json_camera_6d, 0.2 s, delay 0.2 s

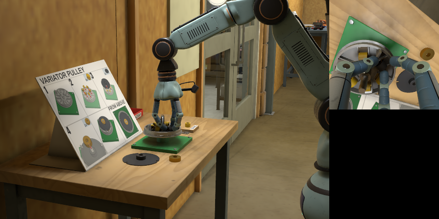R 19 53 1544, 7 99 15, -37 17 -92, 24, tips 0 -20 147, 17 10 146, -16 10 146. Base. Camera 486, 0 -97 -23
{"arm": {"position": [0.019, 0.053, 1.544], "rotation": [0.928, -0.008, -0.373, -0.367, 0.167, -0.915], "gripper": 0.024, "thumb": [0.000, -0.020, 0.147], "index": [0.017, 0.010, 0.146], "middle": [-0.016, 0.010, 0.146]}, "base": [0.000, 0.000, 0.000]}

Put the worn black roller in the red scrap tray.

{"arm": {"position": [0.019, 0.055, 1.544], "rotation": [0.928, -0.008, -0.372, -0.366, 0.167, -0.916], "gripper": 0.014, "thumb": [0.000, -0.016, 0.146], "index": [0.012, 0.007, 0.146], "middle": [-0.014, 0.008, 0.147]}, "base": [0.000, 0.000, 0.000]}
